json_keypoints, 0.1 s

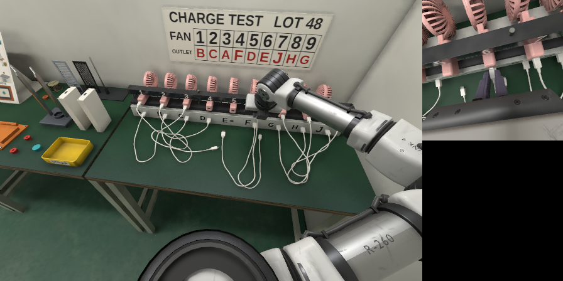R 772 -197 879, 50 -9 -86, -18 -98 0, 11. Base. Camera 247 -3 1339, 66 -2 -75, -4 -100 0
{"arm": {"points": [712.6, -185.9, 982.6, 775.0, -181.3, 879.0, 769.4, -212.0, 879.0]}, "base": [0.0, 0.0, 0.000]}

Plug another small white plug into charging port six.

{"arm": {"points": [721.3, -187.7, 981.7, 783.9, -188.6, 878.8, 780.3, -208.3, 878.8]}, "base": [0.1, 0.0, 0.000]}
